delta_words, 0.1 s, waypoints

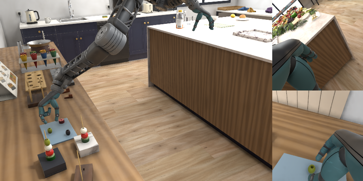R -428 563 951, 17 91 -37, -91 0 -42, 20, tips 15 22 125, 16 71 125, 6 43 74, -10 40 66. L 397 253 1452, 0 100 0, -99 0 -17, 96, tips 15 12 123, 21 -106 124, 4 -106 125, -13 -107 122. Base. Camera 632, -2 41 91, 100 4 0

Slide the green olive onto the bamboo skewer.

R left 3 down 5 near 4 tipaway 0 open 1t500500500i500500500m500500500r500500500 L right 0 B500500500
